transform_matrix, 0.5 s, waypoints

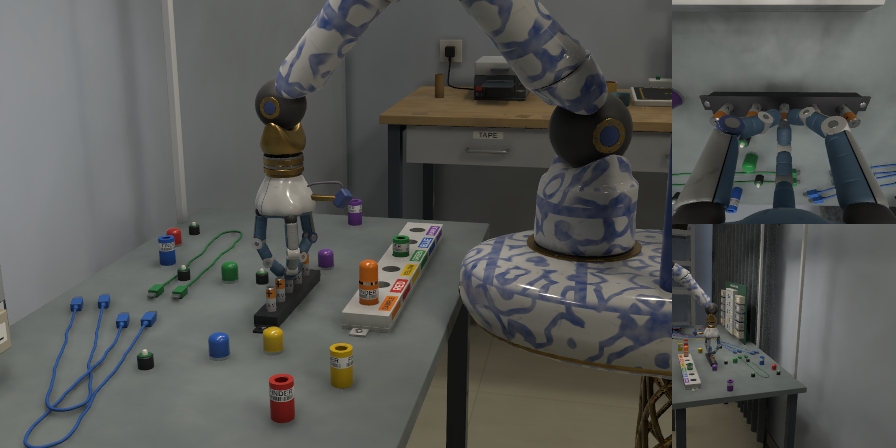R 490 68 54, 0 -1 -100, 49 87 -1, 9, tips 0 -12 145, 11 6 145, -11 6 145. Base. Camera 61 1266 489, 27 -92 -28, -96 -28 -2
matrix: -0.869 0.495 -0.003 0.490 0.495 0.869 -0.010 0.068 -0.003 -0.010 -1.000 0.054; gripper: 0.009; thumb: 0.000 -0.012 0.145; index: 0.011 0.006 0.145; middle: -0.011 0.006 0.145
base: 0.000 0.000 0.000

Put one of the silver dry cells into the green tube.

matrix: -0.865 0.502 -0.001 0.478 0.502 0.865 -0.009 0.051 -0.004 -0.009 -1.000 0.113; gripper: 0.000; thumb: 0.000 -0.001 0.140; index: -0.003 -0.001 0.137; middle: 0.003 -0.001 0.137
